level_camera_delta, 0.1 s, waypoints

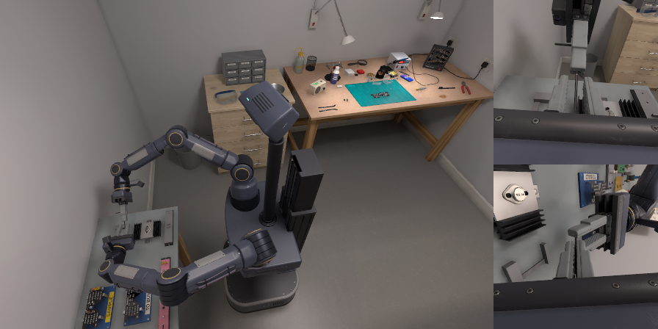R -555 1026 571, 16 50 -85, 9 -87 -49, 2. L -551 1038 540, -18 25 95, 98 0 18, 20. Base. Camera 1150, 0 75 66, 100 0 0

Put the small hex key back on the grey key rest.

R500500500501500500498 L500500499499500500480 B500500500
